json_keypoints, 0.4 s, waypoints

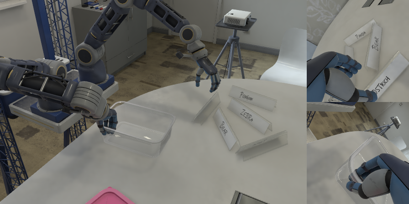R 605 -280 66, 1 -5 -100, -16 99 -5, 0, tips 13 32 104, 18 45 105, 4 44 106, -11 42 102. L 822 95 115, -1 -10 -99, -98 18 0, 51, tips 13 -8 105, 18 -72 106, 3 -72 105, -11 -72 102. Camera 1095 -845 663, -40 74 -55, 88 48 1
{"right": {"points": [603.5, -273.7, 185.6, 606.3, -289.5, 66.3, 603.1, -269.8, 65.3], "thumb": [12.9, 31.9, 103.7], "index": [17.7, 44.7, 104.6], "middle": [3.7, 43.8, 105.6], "ring": [-10.7, 42.2, 102.2]}, "left": {"points": [823.5, 108.1, 234.6, 786.8, 102.0, 115.1, 856.8, 89.0, 115.4], "thumb": [12.5, -7.9, 105.1], "index": [17.5, -71.5, 105.6], "middle": [3.4, -71.9, 105.3], "ring": [-10.9, -72.4, 102.2]}}

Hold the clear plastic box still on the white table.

{"right": {"points": [603.5, -272.9, 185.3, 606.2, -289.5, 66.1, 603.1, -269.8, 64.9], "thumb": [12.4, 43.9, 99.7], "index": [16.8, 38.9, 102.7], "middle": [4.1, 38.5, 102.9], "ring": [-10.0, 38.8, 100.6]}, "left": {"points": [845.2, 140.2, 208.3, 806.1, 122.2, 90.1, 881.5, 116.7, 90.2], "thumb": [12.6, -5.2, 105.0], "index": [17.5, -73.1, 105.5], "middle": [3.4, -73.1, 105.2], "ring": [-10.9, -73.5, 102.0]}}
